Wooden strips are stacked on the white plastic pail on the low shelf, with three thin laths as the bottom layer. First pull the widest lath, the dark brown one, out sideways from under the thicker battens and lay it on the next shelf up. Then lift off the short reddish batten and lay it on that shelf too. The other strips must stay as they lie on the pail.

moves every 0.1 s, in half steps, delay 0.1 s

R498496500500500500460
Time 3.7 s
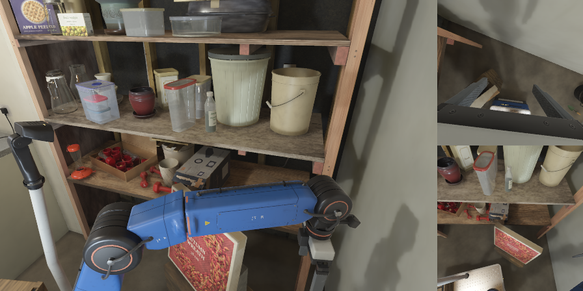C528 R562666366500600500490500401128

R494494508500498500460
R487492518502496498460
R477486539504492496500
R464482559506486496500
R451478578506482496466
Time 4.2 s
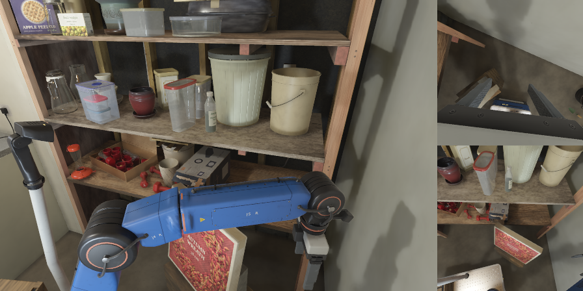C528 R559665371502600502494502400089

R443476590508480494500
R437476598510478492500
R435478598512476492500
R433480596512476492500
R431482594512476494500
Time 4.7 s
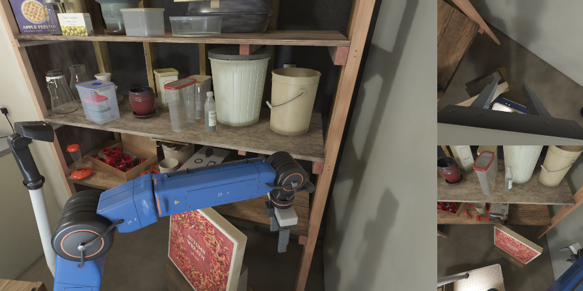C528 R542660397507599511516510402068

R429482594512476492500
R429484594512476492500
R427484594512476492500
R425486592514476492500
R421486589514476492500
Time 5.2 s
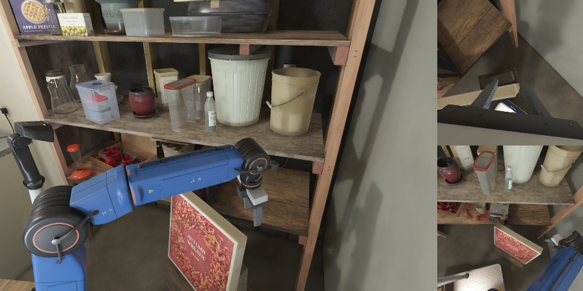C528 R526657419510597522536517408068

R421488589514476492500
R421490589514476490500
R419492587516476491500
R417492587516478491500
R417492585516478491500
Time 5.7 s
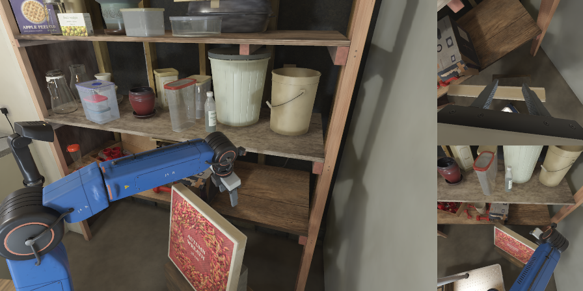C528 R505655442512593536556524421068

R417492585518478491500
R415492583518476491500
R413494583518478491500
R413494583518478489500
R413496583520480489500
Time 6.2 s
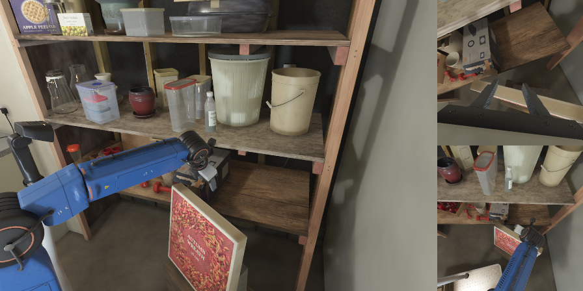C528 R484654463512585551572528437068

R411494581520480489500
R409494579520480489500
R409494579522482489500
R409494579522484489500
R409496579522484489500
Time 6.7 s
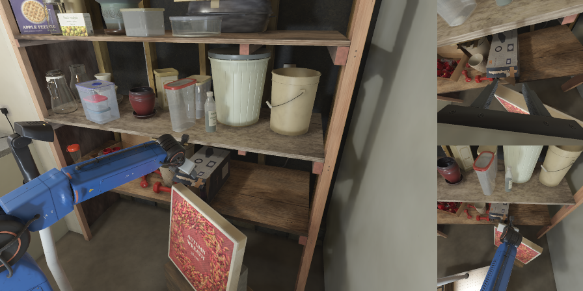C528 R461654484510574567585529455068

R407496579522484487500
R407496577524486487500
R407496575526490487500
R408498573526492487500
R406498571525494485500
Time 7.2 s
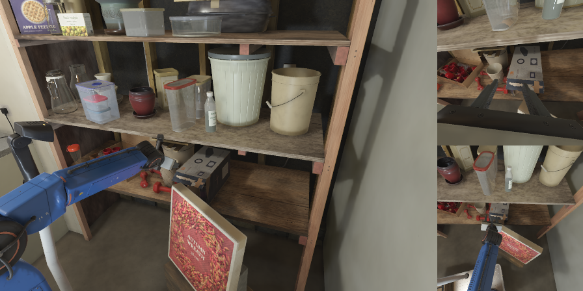C528 R435654506510555583593525472068

R406500571525496483500
R424502556521498485500
R455502533514498490500
R475498517508500494500
R482498513504500496500
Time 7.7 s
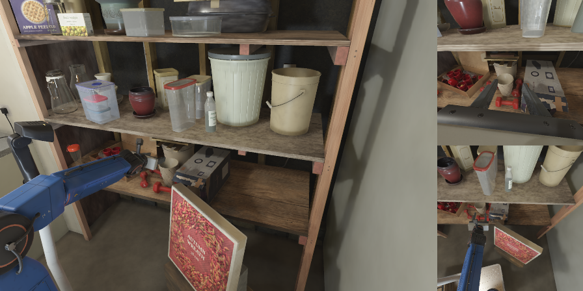C528 R420655517514541590595518476068

R480498511504500496500
R480498511506500498500
R478496513506500498500
R478496513506500496500
R482500511504500496500
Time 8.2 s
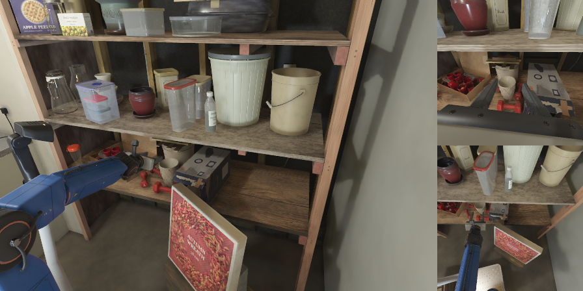C528 R416655520515537591596517477068

R484502507504502496500
R484500509504502496500
R474500513504504492500
R449506526511508484500
R427514536517512479500
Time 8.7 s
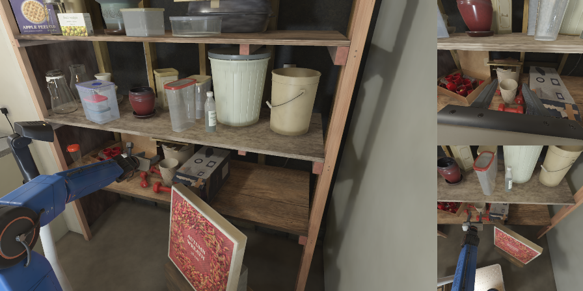C528 R409657524521530593596512475068

R423518533519514477500
R435516524517514479500
R455510515513510484500
R472506507508506490500
hold
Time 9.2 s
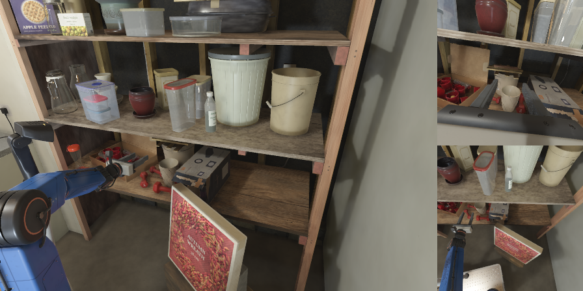C528 R396661530533515593594501466068

hold
hold
hold
R496496500
R496494500
hold
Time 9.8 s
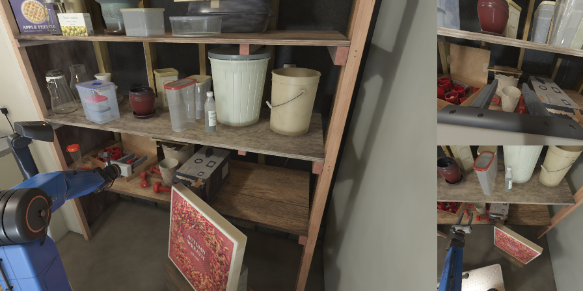C528 R395661530534514593594500465068

hold
hold
R504502506
R511508518498500500500
R525518537496500500500
R538528553494500502500
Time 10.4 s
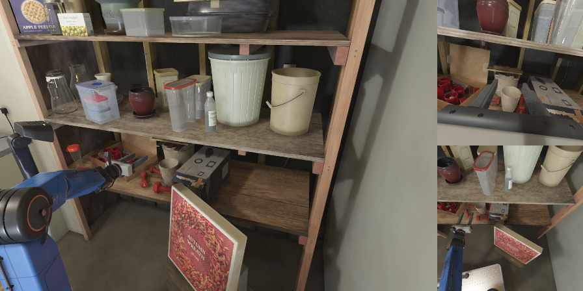C528 R396662532534515593594500466068

R548536566494500502500
R554542574492500502500
R555544578492500502500
R557542578492500504500
R555540578494500504500
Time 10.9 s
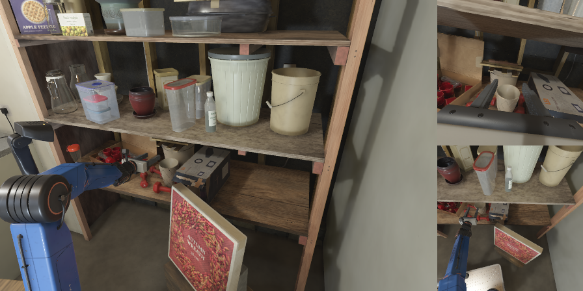C528 R410673551534522592594500466068

R553538578494500502500
R548534576494498500500
R542526571496500502500
R532516563
R522510555500500500500
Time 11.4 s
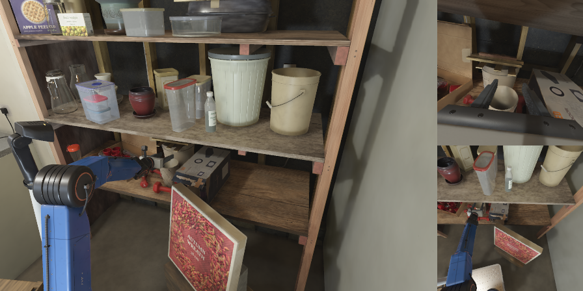C528 R423683571533528590594500466068

R513504538
R507500524
R502496510
hold
R498494498
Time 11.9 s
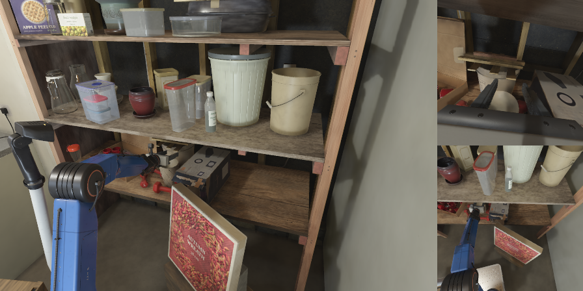C528 R426684579533528590594500466068

hold
R498496500500500500478
R502496506
R505496516
R513496532
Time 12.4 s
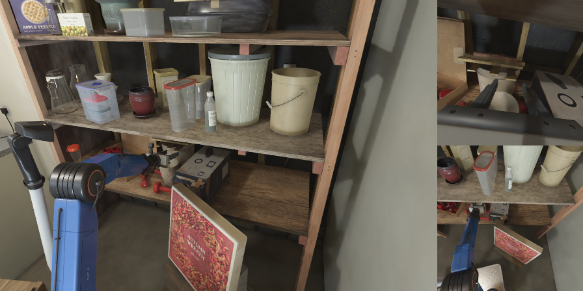C528 R427684580532528590594500466058

R516496547
R518496551500498500500
R516494549
R515494543
R511496534
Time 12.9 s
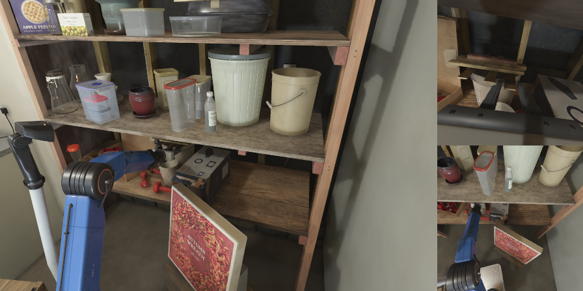C528 R431684593532528591594500467046

R507496522
R504494514
hold
hold
hold
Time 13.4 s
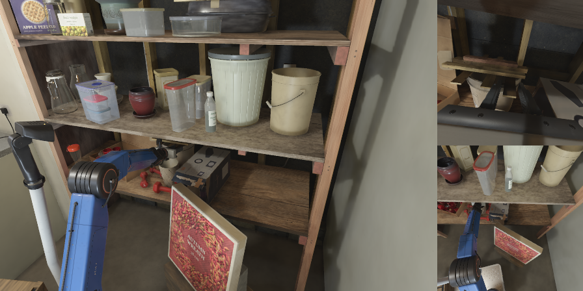C528 R433684597532528591594500467046

R498494498500500500460
R498496498500500500460
R498496498500500500460
R498496500
hold
R498496498502500498490
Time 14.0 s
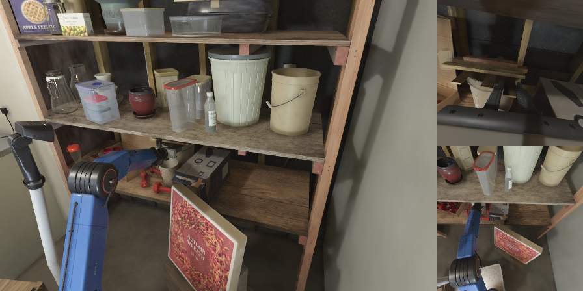C528 R433684597532528591594500467032

R498496498502500498490
R498494498500500500490
hold
hold
hold
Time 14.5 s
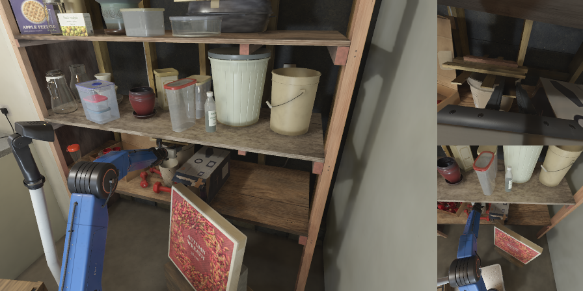C528 R433684596532528591594500467032

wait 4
R498494498
hold
hold
R496490500496500488500
R496486500493500476500
R494484500491500472500
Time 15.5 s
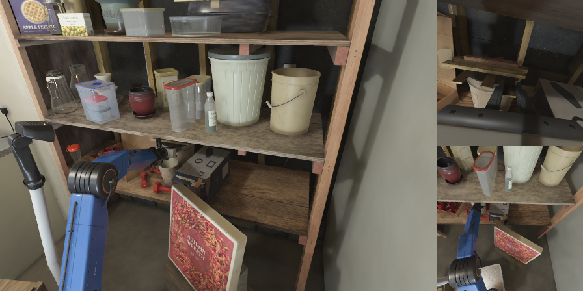C528 R433684597533528590594494467032

R496486500493500474500
R496488500497500484500
R514492494500504494500
R593494469502528498500
R664496443502550498500
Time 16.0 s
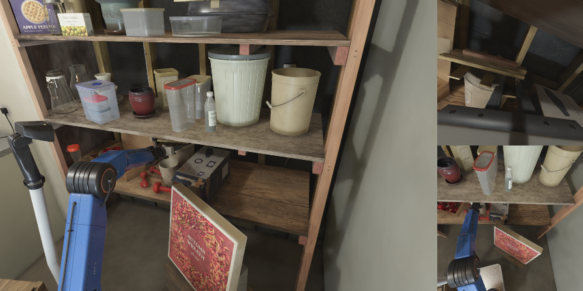C528 R435682596539527588591479465032

R634498452500540500500
R555496478
R506494494500506498500
hold
R496496500
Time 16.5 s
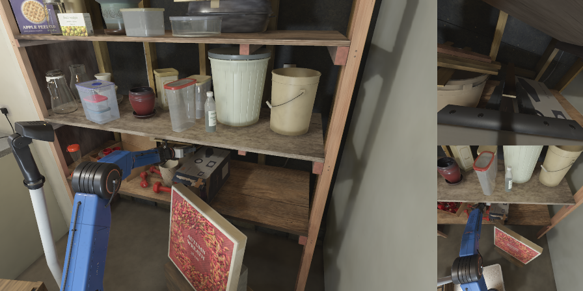C528 R457682589558527577581479446032

R496494498
R494492494502500502500
R488488486506502504500
R481482473512506508500
R473478459514508510500
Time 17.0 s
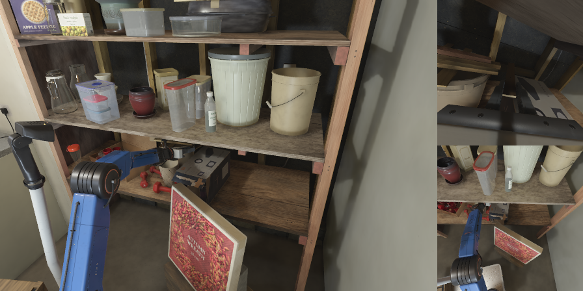C528 R455682587559526577581482444032

R474476441516512513500
R476472425518516513500
R487474410516520509500
R501476400512522504500
R516478390506522500500
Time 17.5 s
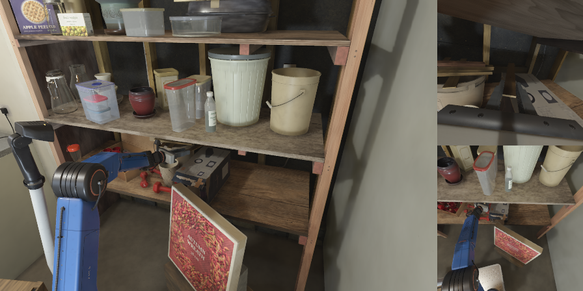C528 R451676566567521571573499431032

R524480387502524498500
R530480383502526498500
R532482385502528498500
R532480385500530498500
R534480385500530498500
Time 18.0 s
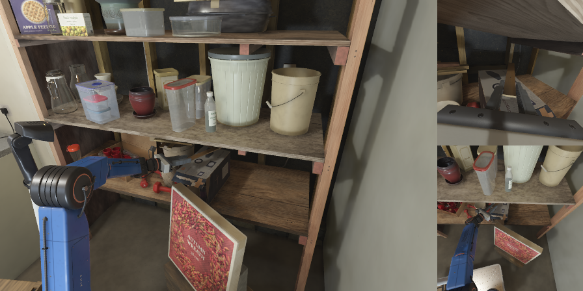C528 R457672540580518557558500419032

R536480385500530498500
R538480385498530500500
R540476387498532500500
R544474389500532500500
R546474391500530500500
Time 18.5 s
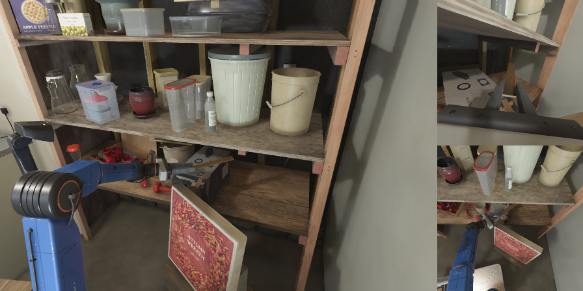C528 R467667511592518535535500406032

R548470394498530500500
R550466396498530500500
R549462402500528500500
R543450417500524500500
R536436433498520500500
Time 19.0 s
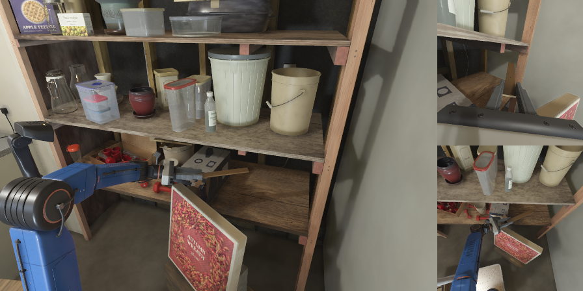C528 R480660484598518512512500401032

R526418455498514500500
R519404471500508502500
R514394486
R516394501
R519404517500500500500
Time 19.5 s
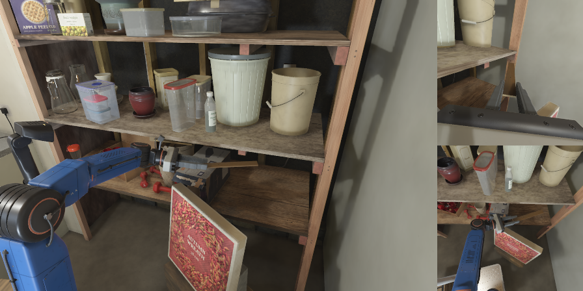C528 R486638476598520503503500400032

R527418531
R536438549
R546458564500500498500
R554476576
R557488580
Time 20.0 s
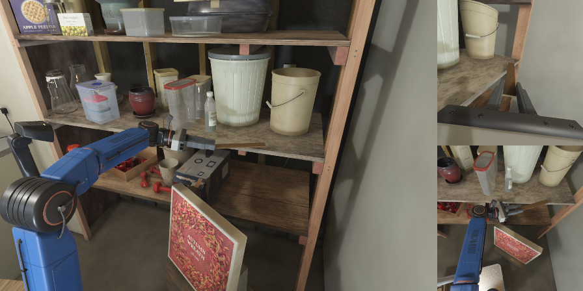C528 R496622487598521502502500400032

R557498580
R558502574
R550502564
R540500551
R527498535
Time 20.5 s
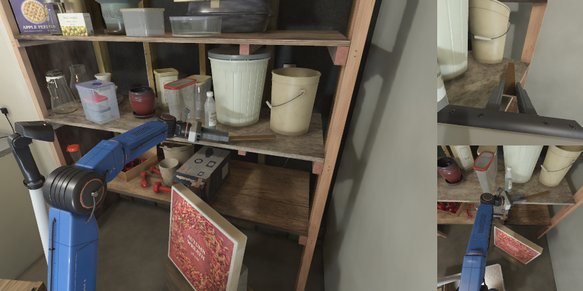C528 R510622507598521502502499400032

R515498521
R506496508
hold
hold
R496494498
hold
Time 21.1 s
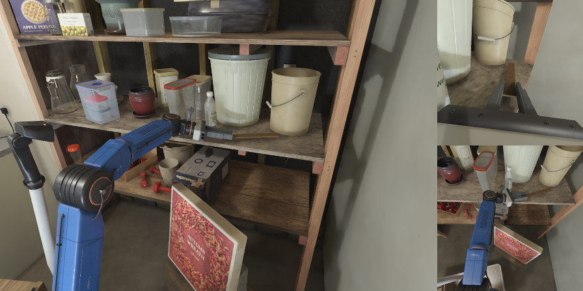C528 R514623511598521503503500400032

hold
R498502498500500502500
R498510498500500504500
R498516498500500504500
R496518498502500504500
R496512498
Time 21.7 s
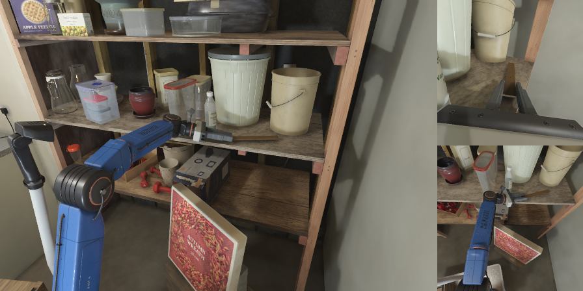C528 R514626511597523503503500400032

R498506498500500502517
hold
hold
hold
hold
